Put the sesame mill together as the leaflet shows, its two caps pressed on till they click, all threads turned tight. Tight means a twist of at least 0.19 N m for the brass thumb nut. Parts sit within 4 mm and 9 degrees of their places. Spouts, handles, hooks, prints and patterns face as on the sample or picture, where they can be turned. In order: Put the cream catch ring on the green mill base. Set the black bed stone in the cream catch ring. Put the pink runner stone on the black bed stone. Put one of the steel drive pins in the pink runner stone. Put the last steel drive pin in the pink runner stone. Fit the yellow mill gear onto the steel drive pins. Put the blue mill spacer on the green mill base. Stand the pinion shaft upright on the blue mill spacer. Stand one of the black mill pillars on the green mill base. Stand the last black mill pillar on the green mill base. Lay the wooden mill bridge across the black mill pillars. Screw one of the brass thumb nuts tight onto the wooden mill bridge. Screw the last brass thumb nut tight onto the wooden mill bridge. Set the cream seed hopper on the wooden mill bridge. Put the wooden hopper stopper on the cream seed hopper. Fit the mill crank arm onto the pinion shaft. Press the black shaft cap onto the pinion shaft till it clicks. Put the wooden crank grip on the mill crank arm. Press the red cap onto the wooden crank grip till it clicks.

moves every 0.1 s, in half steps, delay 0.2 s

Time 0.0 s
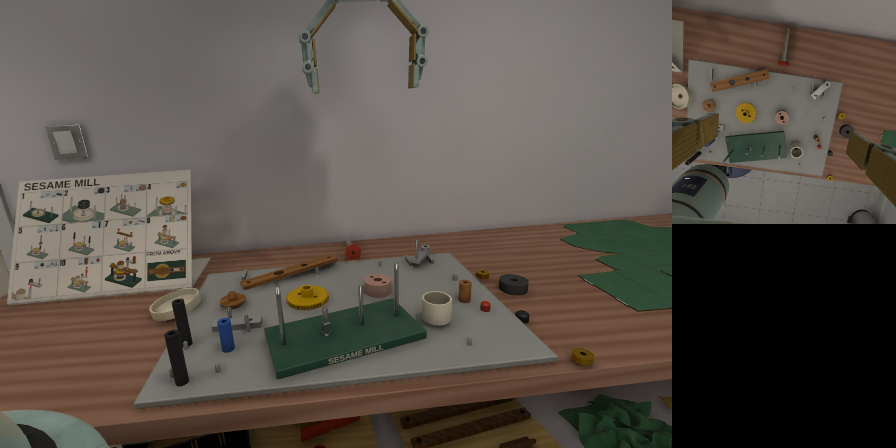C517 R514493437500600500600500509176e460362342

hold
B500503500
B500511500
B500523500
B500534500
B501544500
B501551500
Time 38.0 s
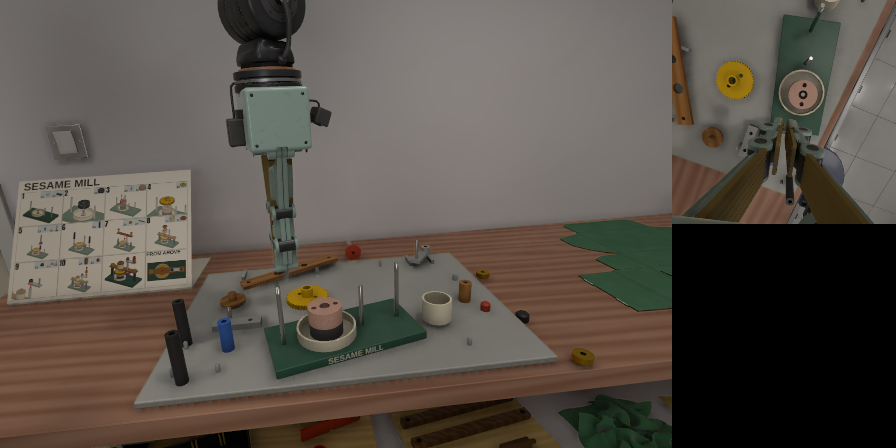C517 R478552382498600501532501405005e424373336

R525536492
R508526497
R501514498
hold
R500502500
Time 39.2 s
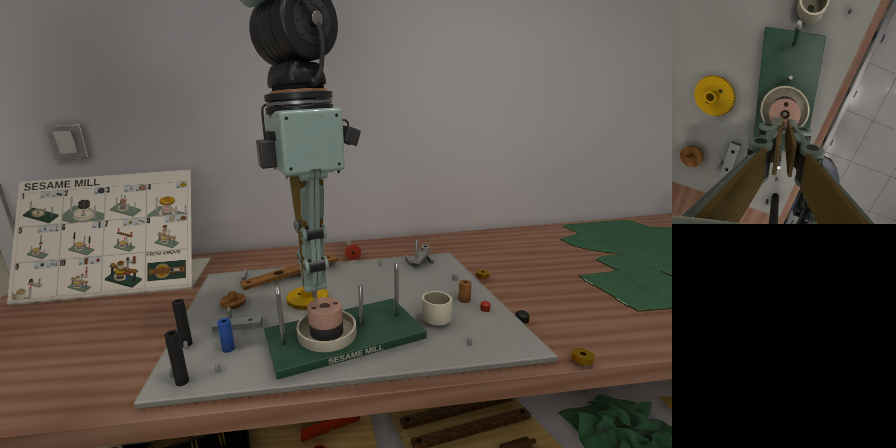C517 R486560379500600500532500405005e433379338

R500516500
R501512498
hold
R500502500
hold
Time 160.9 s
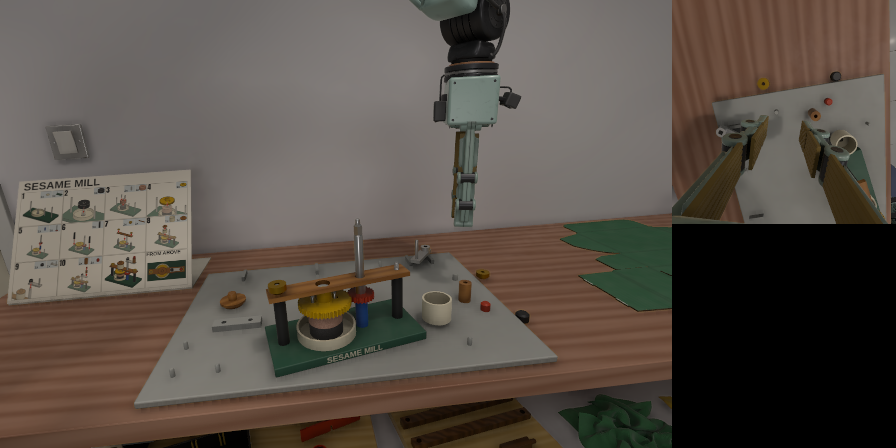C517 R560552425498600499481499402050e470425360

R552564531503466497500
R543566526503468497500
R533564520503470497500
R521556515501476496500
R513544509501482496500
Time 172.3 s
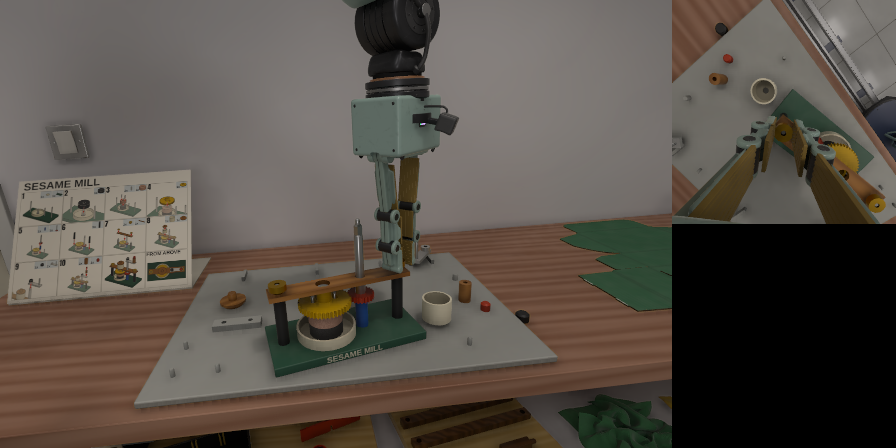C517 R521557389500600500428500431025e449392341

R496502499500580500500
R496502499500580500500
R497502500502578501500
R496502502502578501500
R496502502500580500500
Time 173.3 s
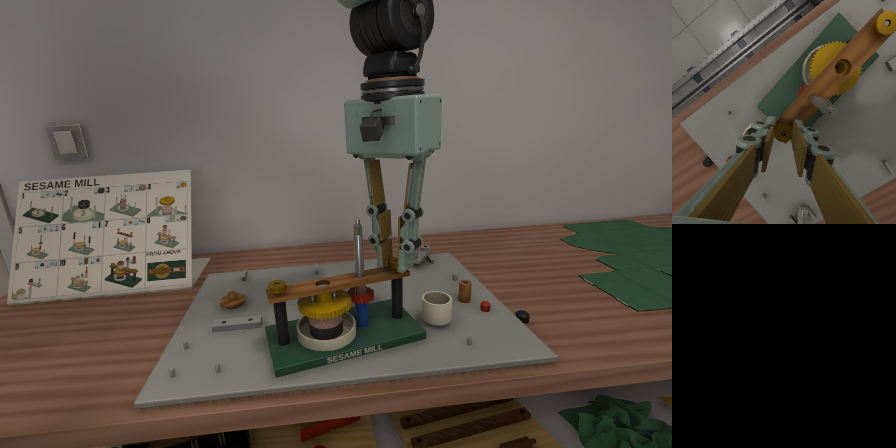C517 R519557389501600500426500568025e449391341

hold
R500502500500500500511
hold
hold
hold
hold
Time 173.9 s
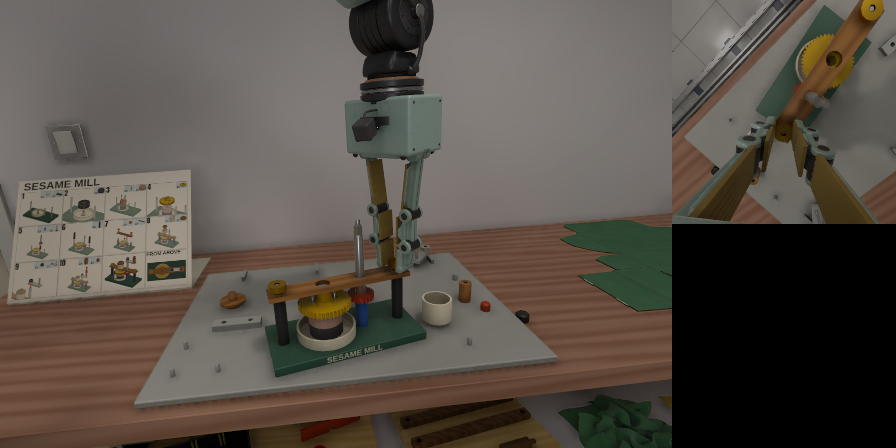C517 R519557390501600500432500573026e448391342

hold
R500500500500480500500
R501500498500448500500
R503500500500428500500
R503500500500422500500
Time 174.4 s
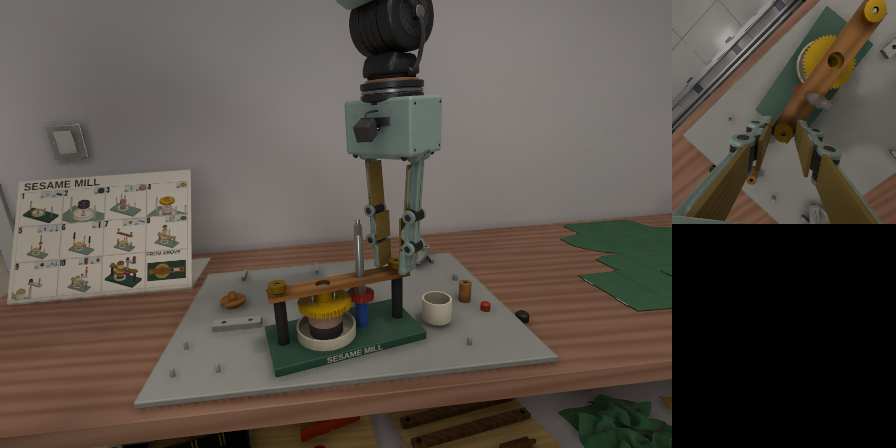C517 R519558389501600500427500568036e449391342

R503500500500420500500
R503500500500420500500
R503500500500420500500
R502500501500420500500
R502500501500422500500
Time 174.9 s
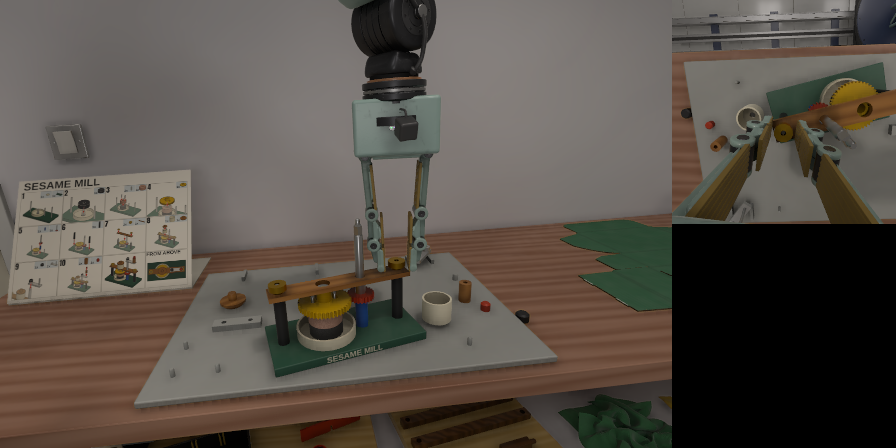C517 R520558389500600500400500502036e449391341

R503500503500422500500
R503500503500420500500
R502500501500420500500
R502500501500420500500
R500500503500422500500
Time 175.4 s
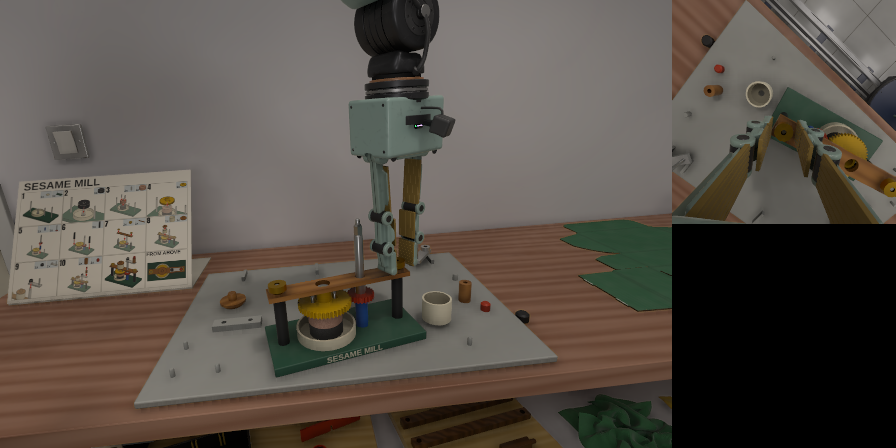C517 R521558390500600501426500432036e450392341

R499500502500422500500
R499500502498420499500
R499500502498420499500
R500500503500420500500
R500500500500422500500
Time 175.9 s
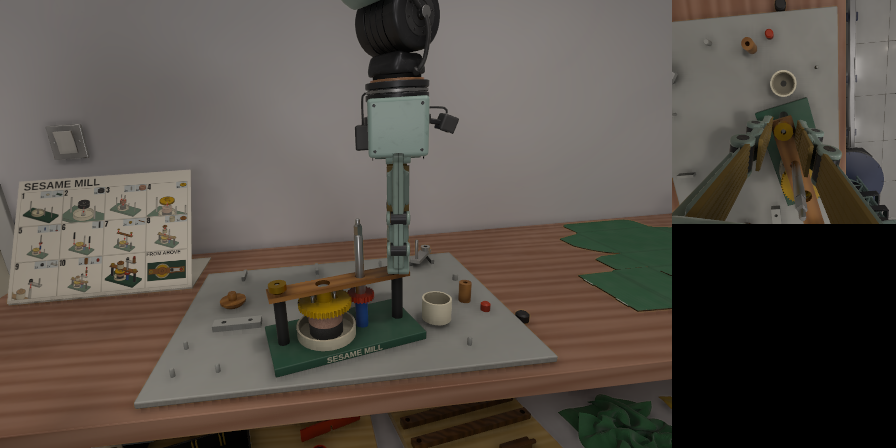C517 R521558390500600500494500400036e450392342

R500500500500422500500
R499500502500420500500
R499500502500420500500
R497500500500422500500
R497500500500422500500
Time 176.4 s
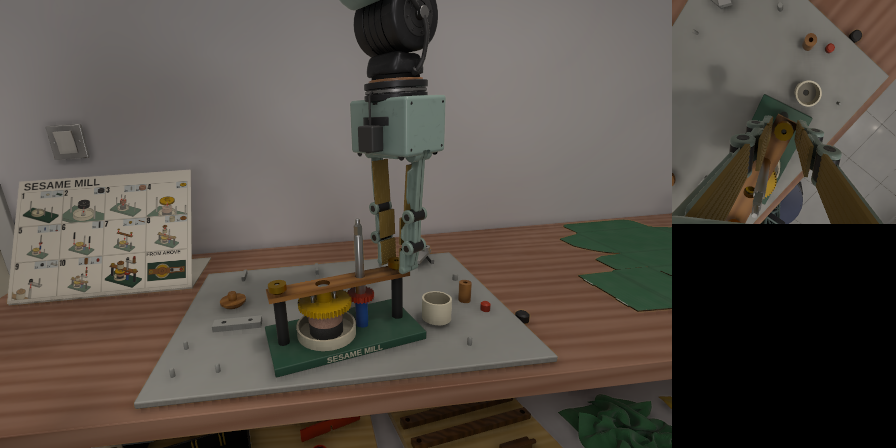C517 R521558391500600500564500424036e449392342

R500500500500420500500
R500500500500420500500
R498500499500422500500
R498500499500422500500
R500500500500420500500
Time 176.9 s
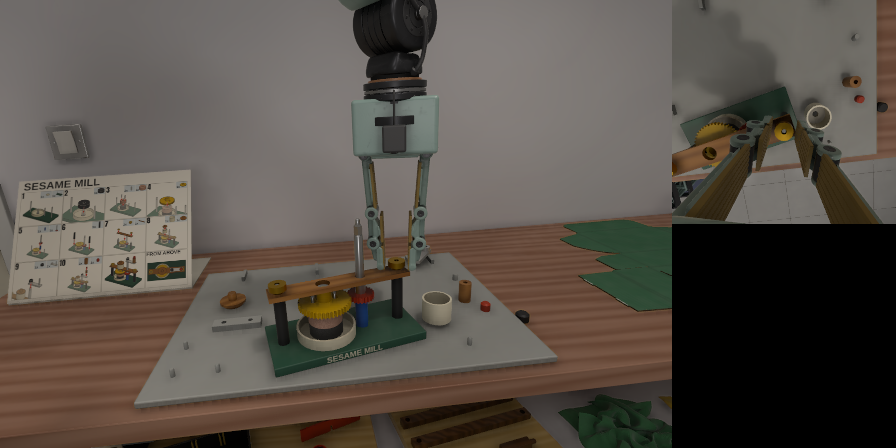C517 R520558391500600500599500489036e449392342

R500500500500420500500
R500500500500422500500
R498500499500422500500
R498500499500420500500
R501500498501420498500
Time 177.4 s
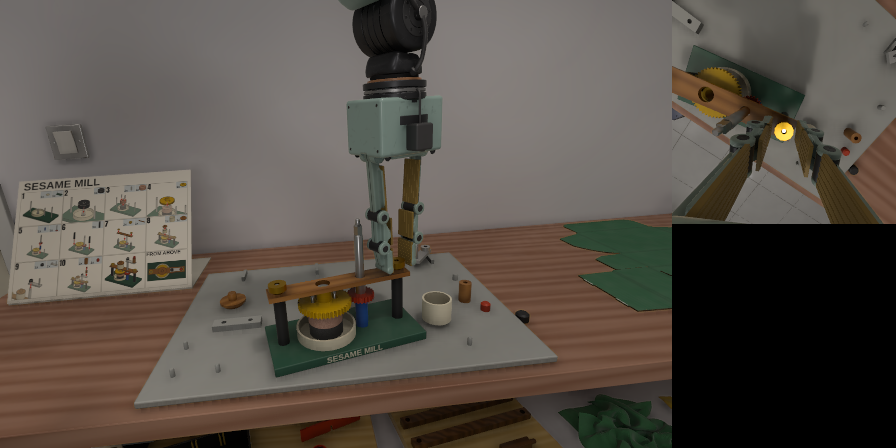C517 R520558391500600500580500561036e449392342

R501500498501422498500
R500500500500422500500
R502500501498420499500
R502500501498420499500
R500500500500422500500
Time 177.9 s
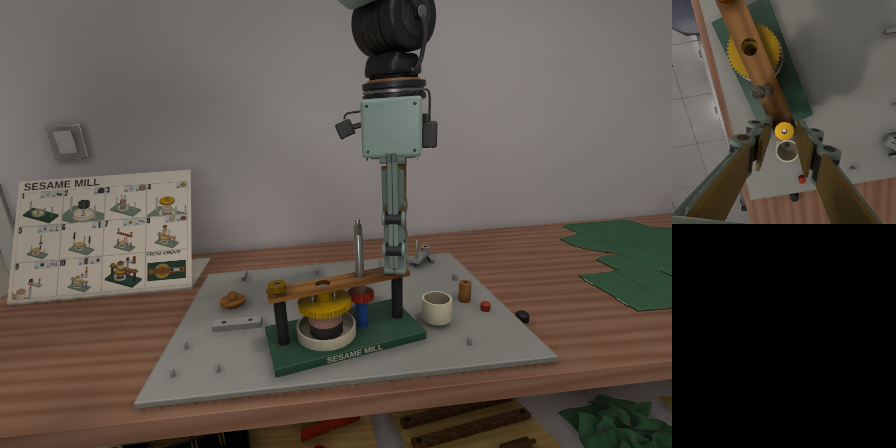C517 R520557390500600501516499599036e449392342

R500500500500440500500
R501500498500472500500
hold
R500500500500500500500
R499500502500500500487
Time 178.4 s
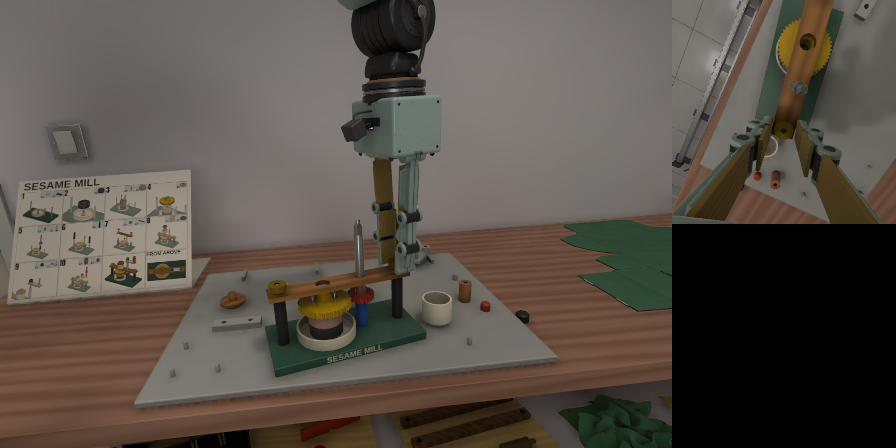C517 R520558390501600500458500591036e449392342

hold
hold
R500500500
hold
R500500500500500500495
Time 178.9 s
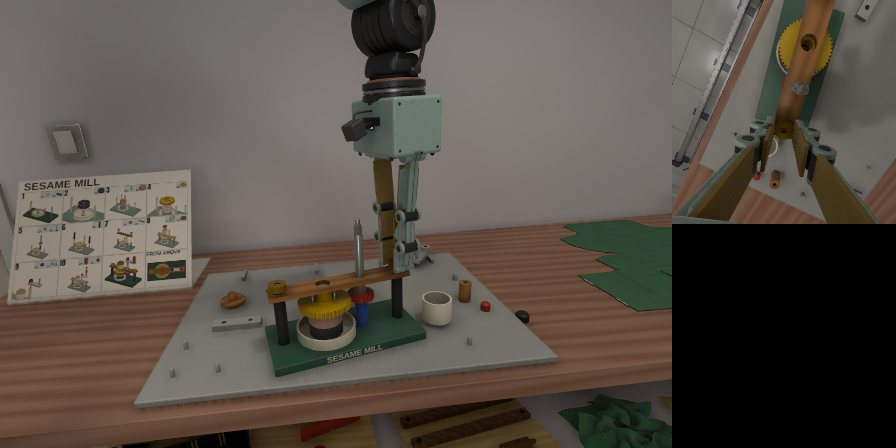C517 R520557390501600500458500591027e449392342

R500500500500518500500
R500500500500552500500
R500500500500574500500
R500500500500578500500
R500500500500578500500
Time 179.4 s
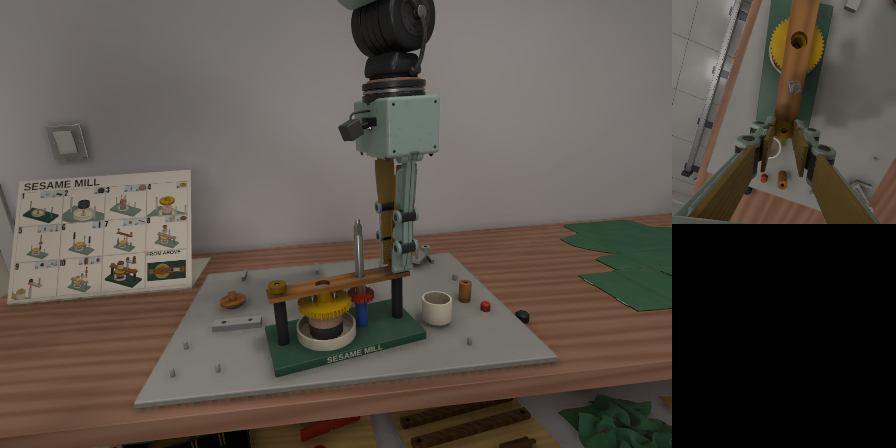C517 R520557390501600500476500597027e449392342

R500500500500580500500
R500500500502580501500
R500500500502578501500
R500500500500578500500
R500500500500580500500
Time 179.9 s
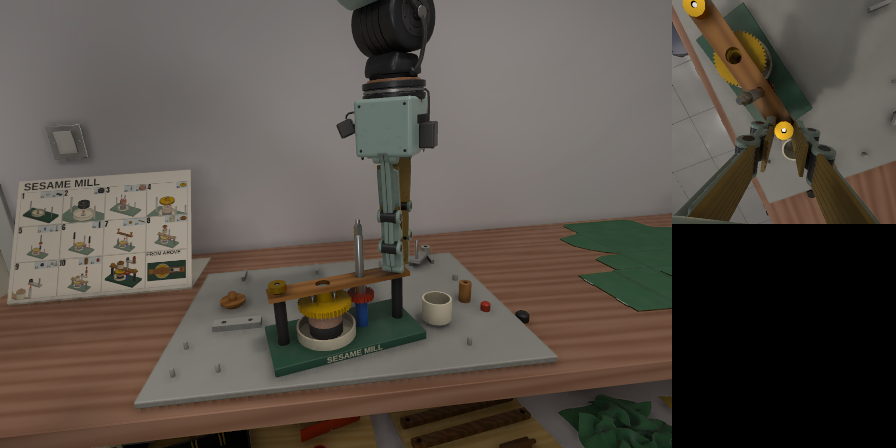C517 R520558390500600500549500587027e449392342

R500500500500580500500
R500500500500580500500
R500500500500580500500
R500500500500578500500
R498500499500578500500
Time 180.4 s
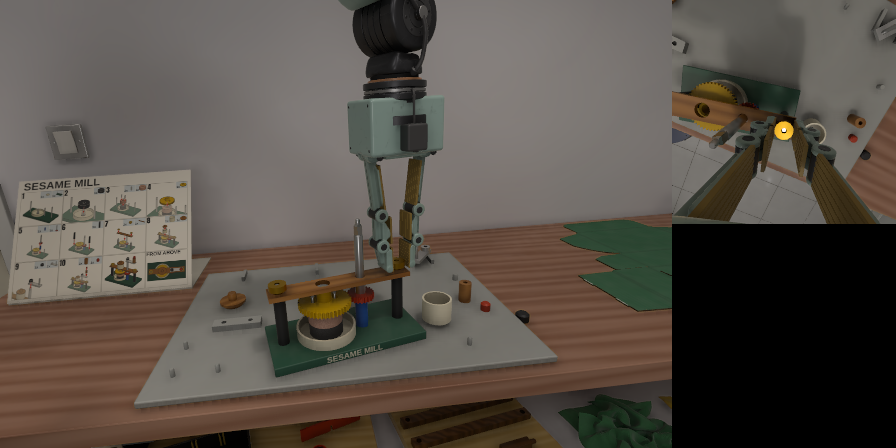C517 R520558390500600500596500529027e449392342

R498500499500580500500
R498500499500580500500
R498500499500580500500
R498500499500580500500
R498500499500578500500
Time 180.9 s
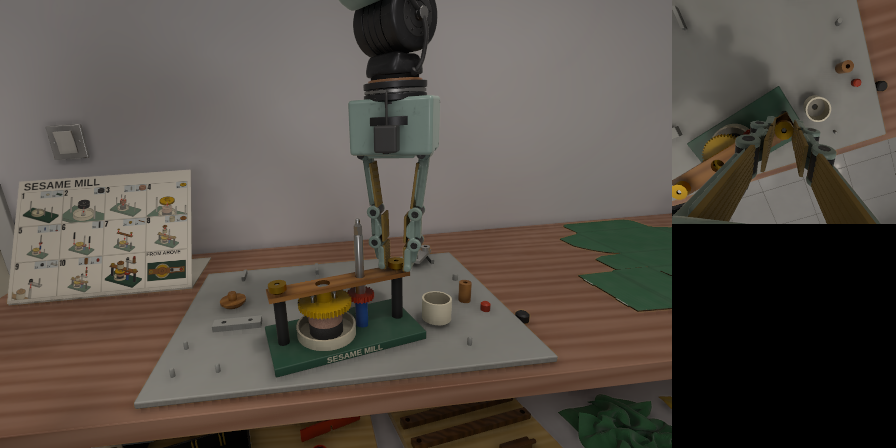C517 R520558390500600500589500455027e449392342

R498500499500578500500
R498500499500580500500
R498500499500580500500
R498500499500578500500
R498500499500578500500
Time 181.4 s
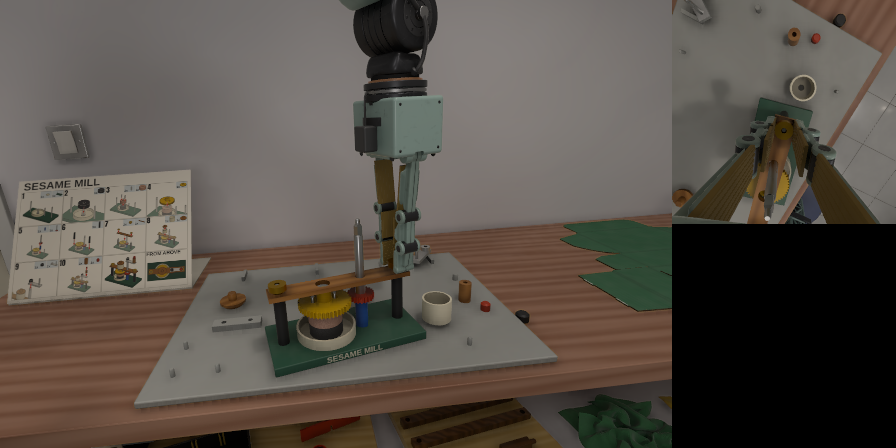C517 R520558390500600500533500406027e449392342

R498500499500580500500
R500500500500580500500
R500500500500578500500
R500500500501580498500
R500500500501580498500
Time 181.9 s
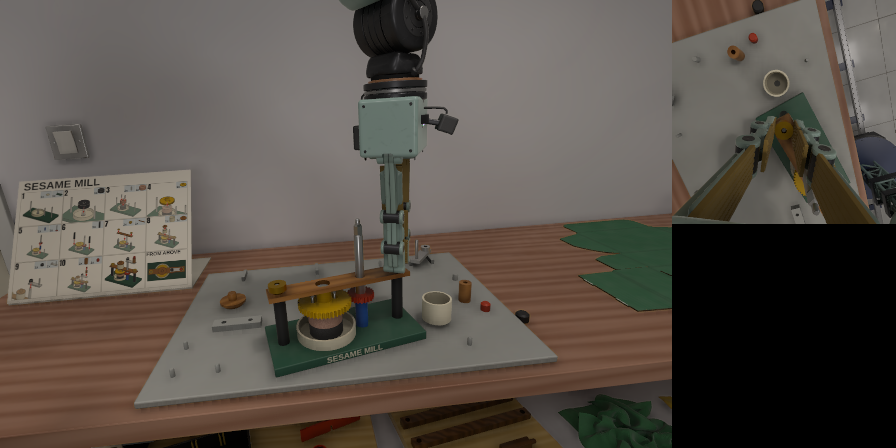C517 R520558390500600500459500409027e449392342

R500500500500578500500
R500500500500578500500
R500500500501580498500
R500500500501580498500
R500500500500554500500
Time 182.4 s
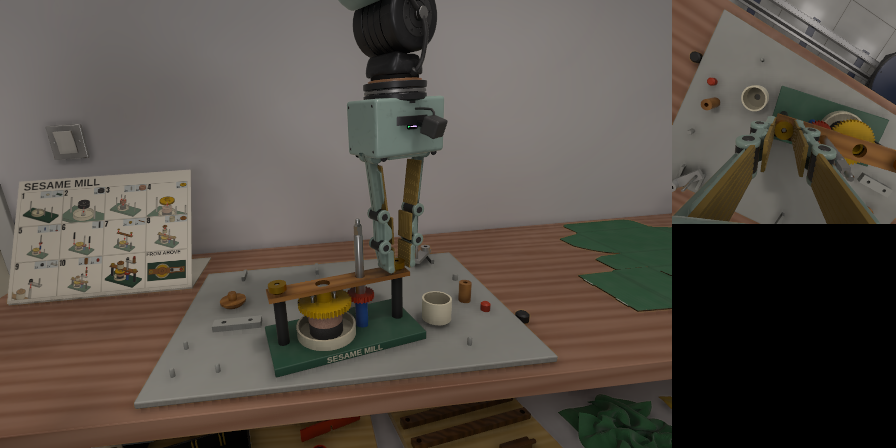C517 R520558390500600500408500462027e449392342

R500500500501522498500
hold
hold
R500500500500534500500
R500500500500568500500
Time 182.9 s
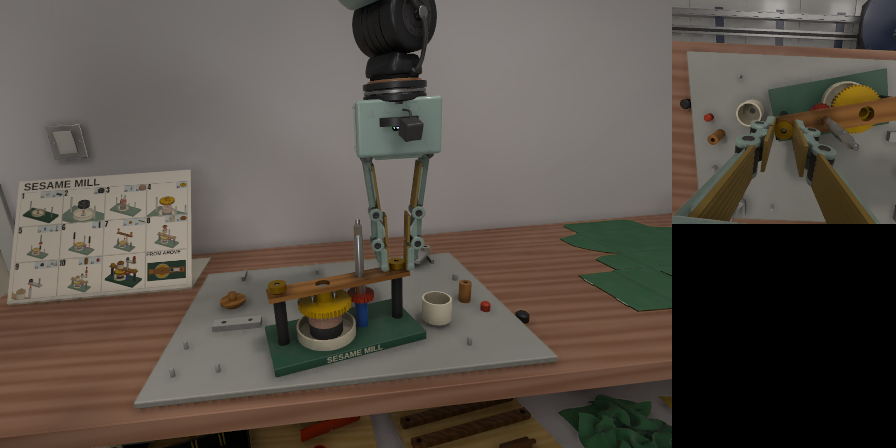C517 R520558390500600501400500502027e449392342

R500500500500578500500
R500500500500578500500
R500500500500576500500
R500500500500552500500
R500500500500520500500
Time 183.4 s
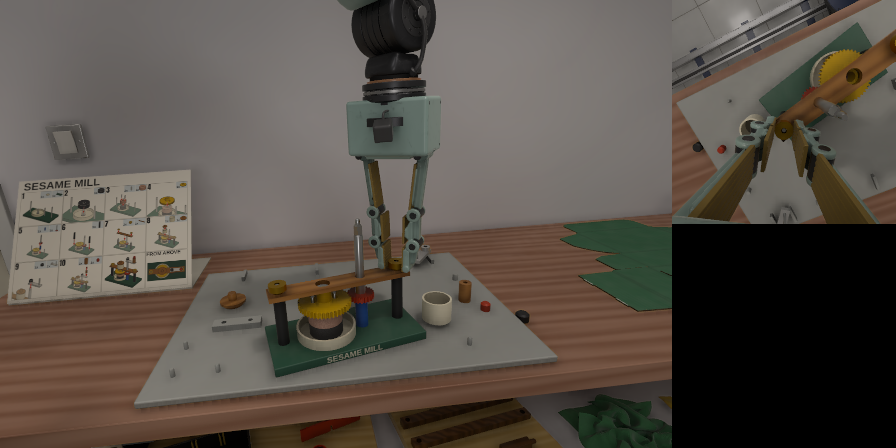C517 R520558390501600500416500554027e449392342

hold
hold
R500500500500500500510
hold
hold
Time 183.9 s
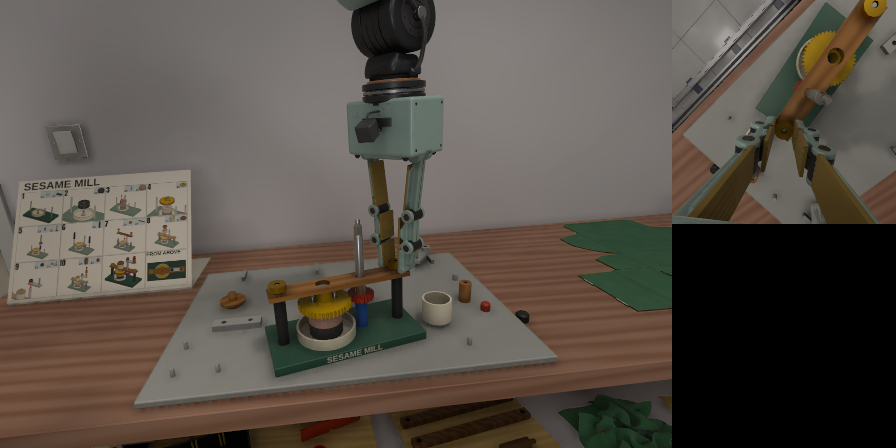C517 R520558390501600500431500572027e449392342

hold
R500500500500488500500
R500500500500456500500
R500500500500430500500
R500500500500422500500
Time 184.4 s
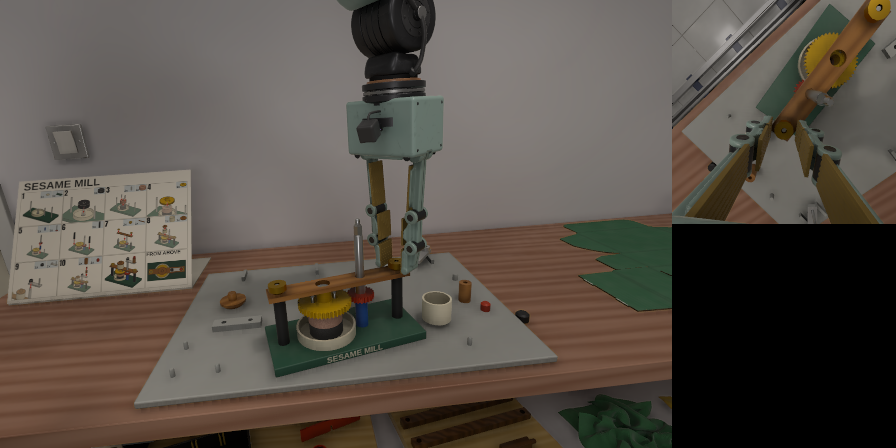C517 R520558390501600500425500566037e449392342

R500500500500422500500
R500500500500422500500
R500500500500422500500
R500500500500422500500
R500500500500420500500
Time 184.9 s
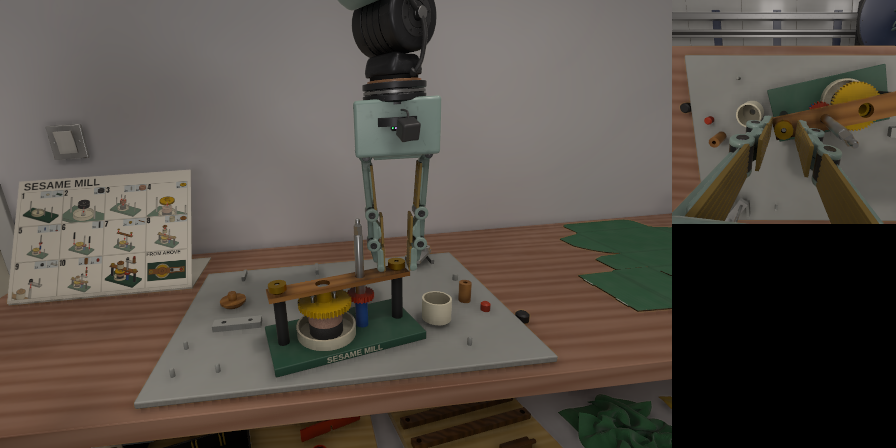C517 R520558390500600501400500498037e449392342

R500500500500422500500
R500500500498422499500
R500500500498422499500
R500500500500422500500
R500500500500422500500
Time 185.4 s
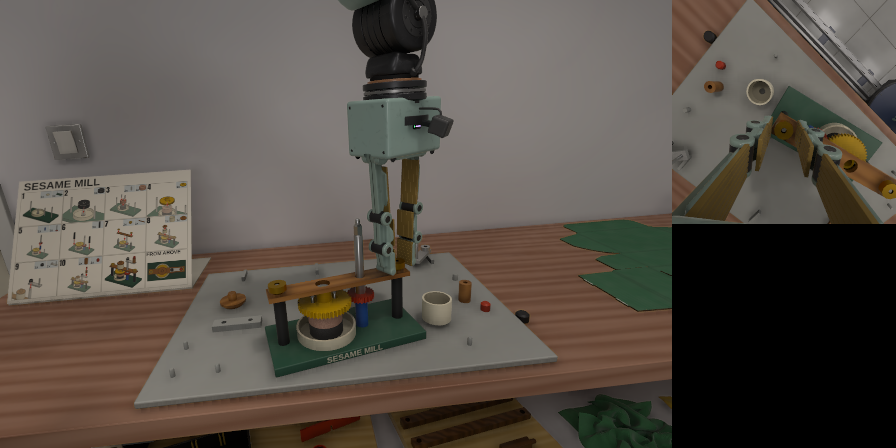C517 R520558390500600500428500430037e449392342

R500500500500422500500
R500500500500420500500
R501500498500420500500
R500500500500422500500
R500500500500422500500
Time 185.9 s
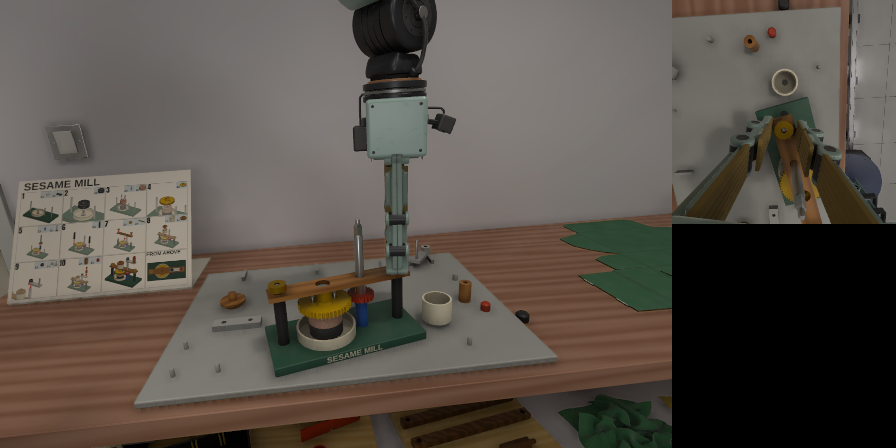C517 R520558390500600501496501400037e449392342

R500500500500420500500
R500500500498420499500
R500500500498418499500
R500500500500418500500
R500500500500418500500
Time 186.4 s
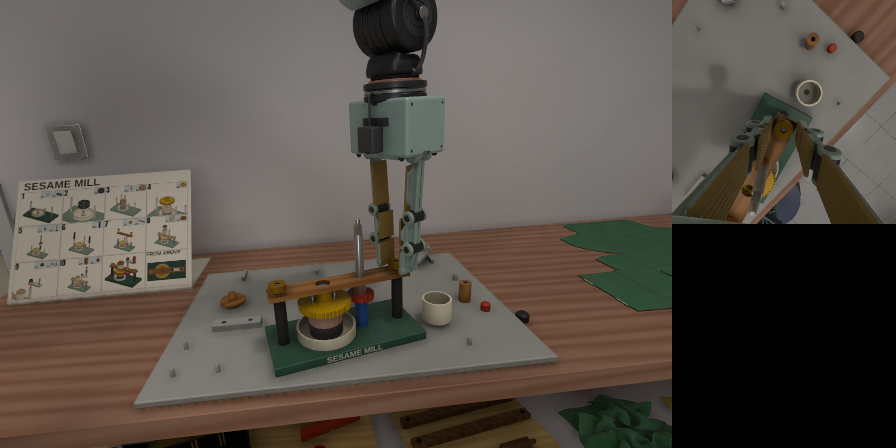C517 R520558390500600500566500425037e449392342

R500500500500420500500
R499500502500420500500
R500500500500420500500
R500500500500420500500
R500500500500420500500
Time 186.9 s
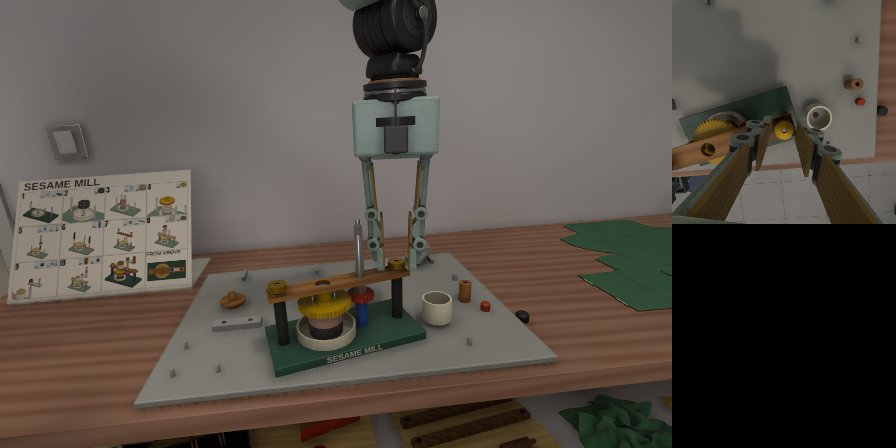C517 R520558390500600500600500494037e449392342

R500500500500422500500
R500500500500422500500
R500500500500422500500
R500500500500422500500
R500500500501422498500
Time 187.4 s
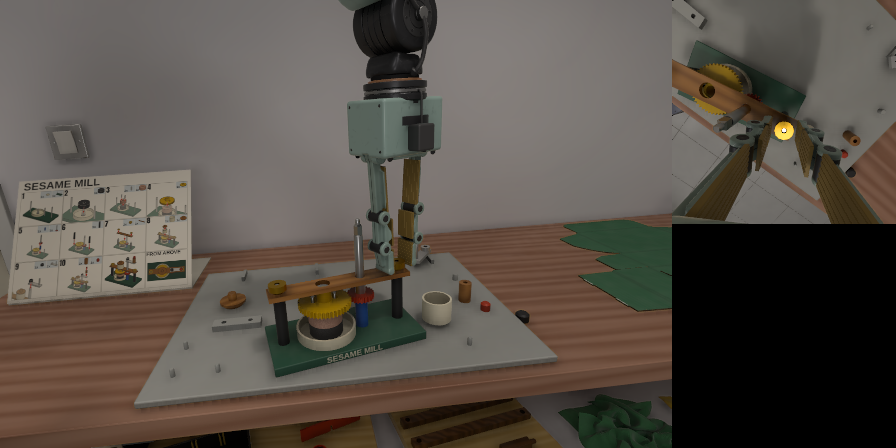C517 R520558390500600500577500564037e449392342

R500500500501422498500
R500500500498422499500
R500500500498430499500
R500500500500462500500
R501500498500490500500
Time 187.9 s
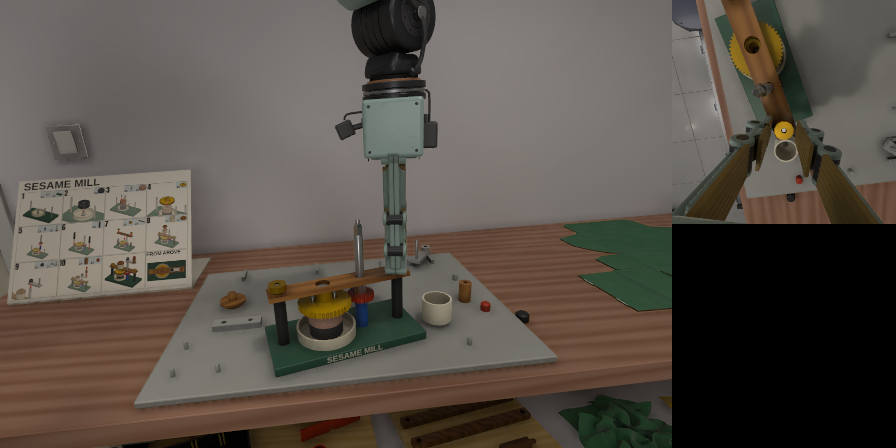C517 R520558390501600500513500599037e449392342

hold
R500500500500500500486
hold
hold
hold
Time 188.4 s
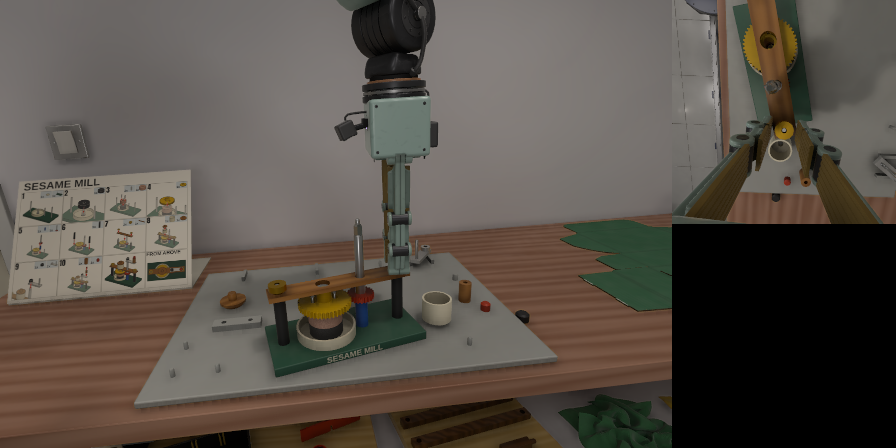C517 R520558390501600500502500600035e449392342

hold
hold
R500500500500510500495
R500500500500540500500
R500500500500568500500
